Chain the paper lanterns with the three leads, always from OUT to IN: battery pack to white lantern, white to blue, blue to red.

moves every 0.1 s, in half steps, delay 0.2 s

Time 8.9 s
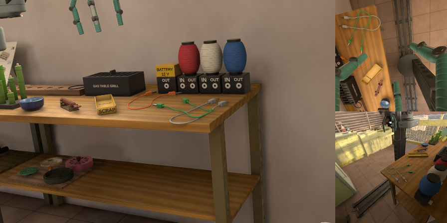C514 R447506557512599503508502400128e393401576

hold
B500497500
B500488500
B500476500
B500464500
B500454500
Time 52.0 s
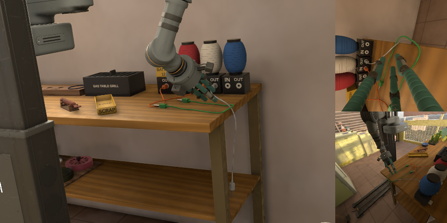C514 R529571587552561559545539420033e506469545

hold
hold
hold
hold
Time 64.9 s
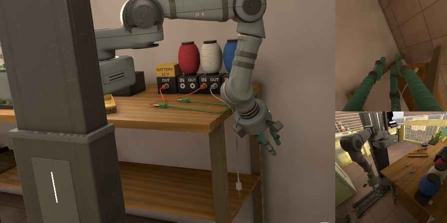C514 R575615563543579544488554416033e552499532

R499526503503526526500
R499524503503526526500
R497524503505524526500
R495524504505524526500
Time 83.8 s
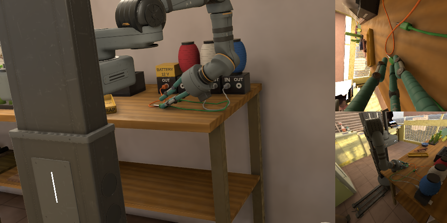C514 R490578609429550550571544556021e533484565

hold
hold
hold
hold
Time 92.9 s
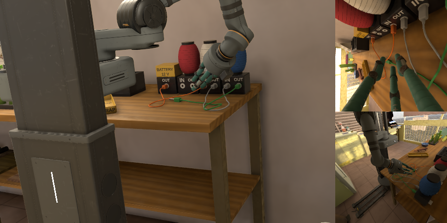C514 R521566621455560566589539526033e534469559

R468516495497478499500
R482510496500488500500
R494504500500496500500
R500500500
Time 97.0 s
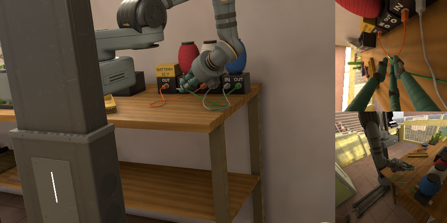C514 R509568623454550573587543525019e533473562

R488502526500536500500
R491500522500536500500
R491500522500536500500
R492502524500536500500
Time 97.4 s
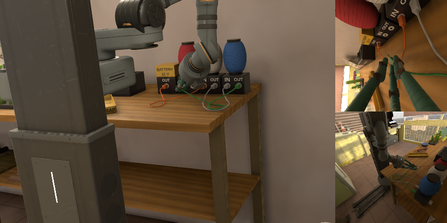C514 R506568629475550583590544501019e524472569

R490502525500536500500
R490500525499536498500
R490500525499536498500
R488500526502536499500
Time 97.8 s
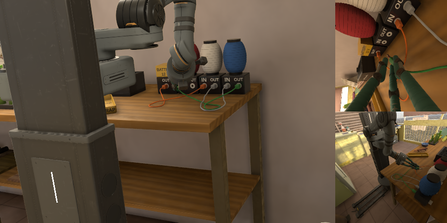C514 R503568634497550586587544478019e509473579

R487500528502536499500
R488500530500538500500
R490504538500538500500
R494510543502534499500
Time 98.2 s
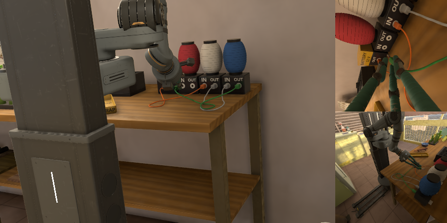C514 R501568639520550584579543456019e487473587

R502514540500524500500
R505514532
R507508519
hold
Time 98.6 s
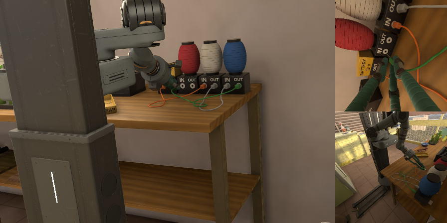C514 R500570647539550578567543439019e470474593

R499500503
hold
hold
R505500507500502500500
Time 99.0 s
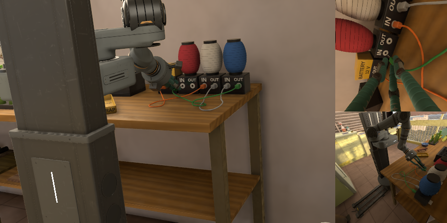C514 R501571650539550577566543438019e471475595

R507500514
R508500516500502500500
R505500515
R505500513
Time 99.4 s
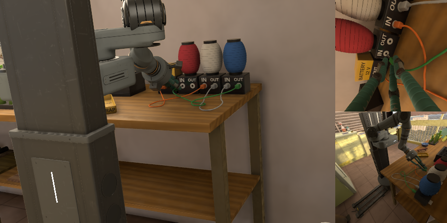C514 R501571651540550577566543438019e471475596

R507500512
R508500516
R509500520
R509498520
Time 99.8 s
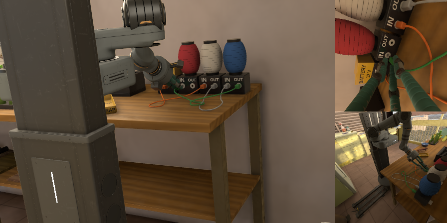C514 R503571654540550577565543437019e473475597

R511498526
R514496527
R515496529
R517496534
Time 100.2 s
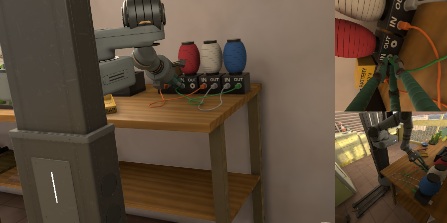C514 R505571657540551576565542437019e475475598

R519496540
R519496540
R517496536
hold
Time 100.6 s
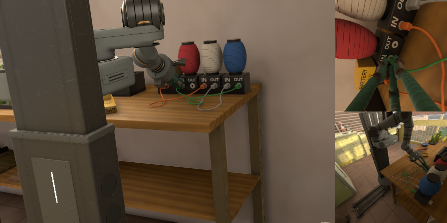C514 R505571659540553575565542437019e476474599

hold
R509498520
R503498509
R501500502
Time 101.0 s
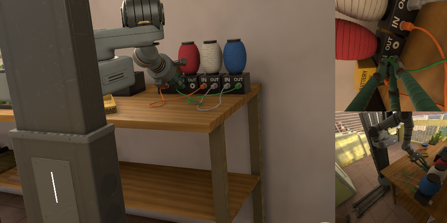C514 R506571659540552575565542437019e477474600

R497500499
R497500497
hold
hold
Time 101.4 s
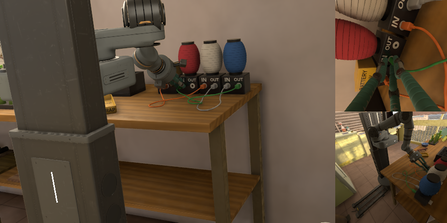C514 R506571659540550576565543437019e476475599

R497500497500500500514
hold
hold
hold
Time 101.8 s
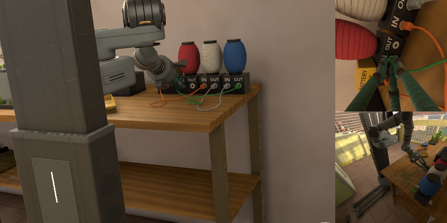C514 R506571659541550576565543437021e475475599

hold
hold
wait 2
R496484489
R490470472
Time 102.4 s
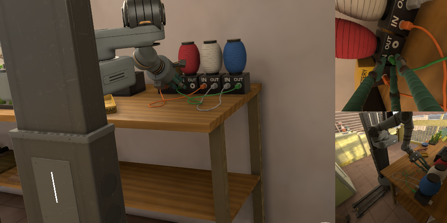C514 R505571659540550577565543437033e475475599

R488462451501502502500e486464461
R493460434501508502540
R500464423496518501540
R505470420494528502540
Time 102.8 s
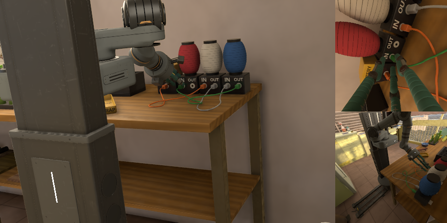C514 R504566653541550576565543437033e473470594

R506476423495532504540e457460465
R509478424495534504537e462466461
R509478426495532504500e470466460
R507480431494528502500e475466467
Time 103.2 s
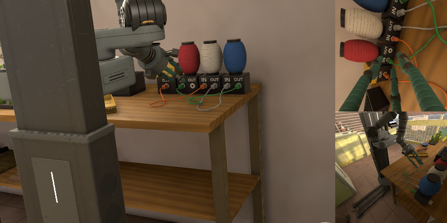C514 R504559636552553567552543426052e465460586

R505486445496520501500e483476472
R503490461498512501500e492488471
R503494478498508501500
hold
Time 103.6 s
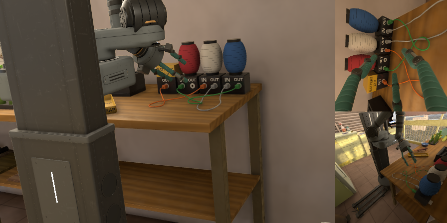C514 R505554622562557554535541416081e460454578

hold
hold
hold
hold
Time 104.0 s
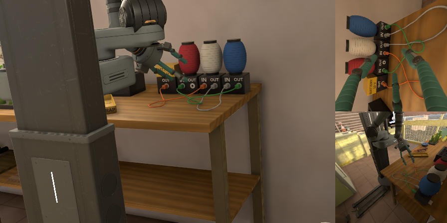C514 R505553619564557551532541415081e460453576

hold
hold
hold
hold
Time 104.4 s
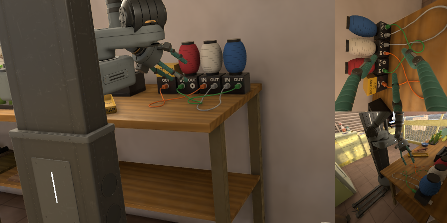C514 R505553619564557551532541415081e460453576

hold
hold
hold
hold
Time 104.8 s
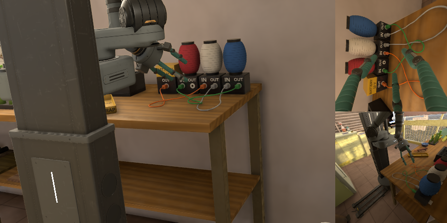C514 R505553619564557551532541415081e460453576

hold
hold
hold
hold
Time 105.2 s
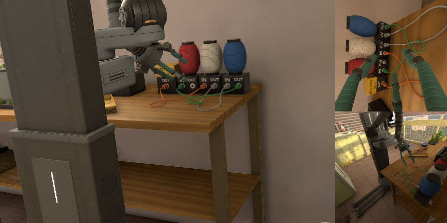C514 R505553619564557551532541415081e460453576

done
